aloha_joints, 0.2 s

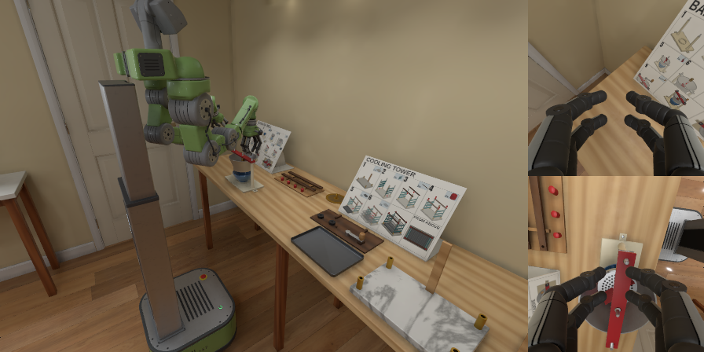R joints -36 11 70 36 113 155 -40, 486 92 221, 1 1 -100, -99 -15 -1, 25, tips 19 -21 146, 18 21 146, -18 21 146, -18 -21 146. L joints 36 -21 80 64 144 100 -114, 508 533 264, 47 45 -76, 69 -72 0, 24, tips 18 20 147, 18 -20 146, -18 -20 146, -18 20 147. Torso joints 742. Base. Camera -195 -1057 668, 51 76 -41, 83 -55 1
[0.623, -0.360, 1.401, 1.117, 2.513, 1.741, -1.983, 0.19, 0.018, 0.020, 0.147, 0.018, -0.020, 0.146, -0.018, -0.020, 0.146, -0.018, 0.020, 0.147, -0.622, 0.189, 1.216, 0.628, 1.981, 2.710, -0.689, 0.20, 0.019, -0.021, 0.146, 0.018, 0.021, 0.146, -0.018, 0.021, 0.146, -0.018, -0.021, 0.146, 0.742, 0.000, 0.000, 0.000]

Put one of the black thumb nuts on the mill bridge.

[0.624, -0.359, 1.400, 1.116, 2.514, 1.740, -1.983, 0.20, 0.018, 0.020, 0.146, 0.018, -0.020, 0.146, -0.018, -0.020, 0.146, -0.018, 0.020, 0.146, -0.518, 0.056, 1.359, 0.608, 1.982, 2.709, -0.871, 0.17, 0.019, -0.018, 0.145, 0.018, 0.017, 0.145, -0.018, 0.016, 0.145, -0.018, -0.017, 0.145, 0.742, 0.000, 0.000, 0.000]
